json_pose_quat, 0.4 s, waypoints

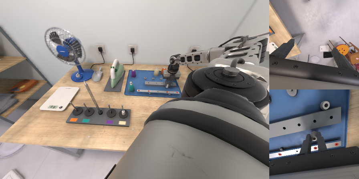R 221 -635 47, 0 0 -100, -82 -58 1, 17. L 400 366 396, 0 0 -100, 0 100 0, 110. Base. Head -51 45. Camera 91 -63 520, 44 -55 -71, -78 -63 0
{"right": {"position": [0.221, -0.635, 0.047], "rotation": [0.003, 0.888, -0.460, -0.001], "gripper": 0.017}, "left": {"position": [0.400, 0.366, 0.396], "rotation": [0.000, 0.000, -1.000, 0.000], "gripper": 0.110}, "base": [0.000, 0.000, 0.000], "head": [-0.889, 0.787]}

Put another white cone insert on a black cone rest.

{"right": {"position": [0.271, -0.497, 0.105], "gripper": 0.000}}
